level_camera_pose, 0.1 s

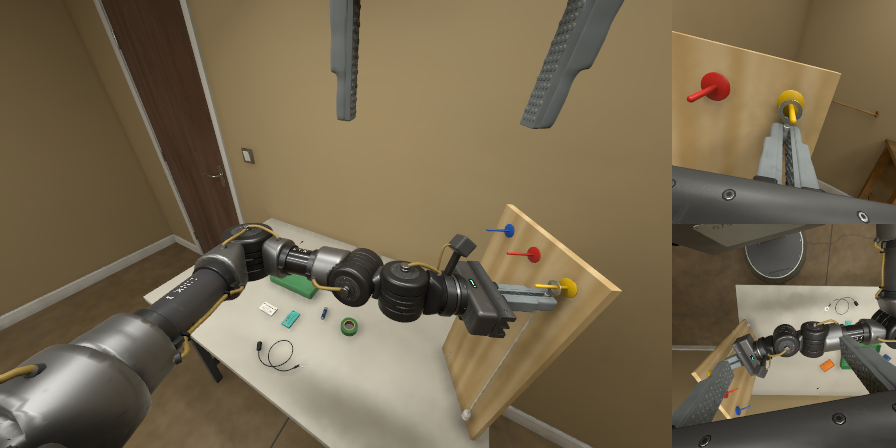R 66 11 168, 0 100 0, -96 0 28, 110. L 313 280 229, 100 0 -9, -9 0 -100, 5. Base. Head 16 32. Camera 1552, 0 53 85, 100 0 0
R517503292500600500404500528110 L578570307600500491491500400005 B500500500 E500500

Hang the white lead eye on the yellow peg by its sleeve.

R516503292 L578570307600500491491500400000
